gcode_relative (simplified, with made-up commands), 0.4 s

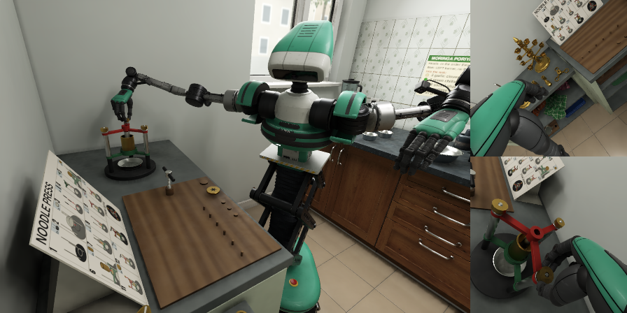R 373 -723 235, 1 1 -100, 93 38 2, 23, tips 17 29 124, 23 66 125, 6 66 125, -10 40 64, -21 39 58. L 321 412 322, 1 0 -100, -87 50 -1, 96, tips 15 12 123, 21 -106 124, 4 -106 125, -13 -107 122, -28 -104 102. Base. Camera 1003 339 539, -77 -51 -39, -57 82 5

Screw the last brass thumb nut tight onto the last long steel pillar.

T1 G91 G1 X1.0 Y2.2 Z0.9 A0.2 B-0.2 C3.1 S6.8
T1 M100 (thumb) -0.7 4.0 -1.1
T1 M100 (index) -0.3 -3.8 -0.7
T1 M100 (middle) -0.9 -3.2 -0.3
T1 M100 (ring) 0.1 -0.1 -3.1
T1 M100 (little) 0.3 0.0 -2.7
M100 (base) -0.1 0.0 0.0
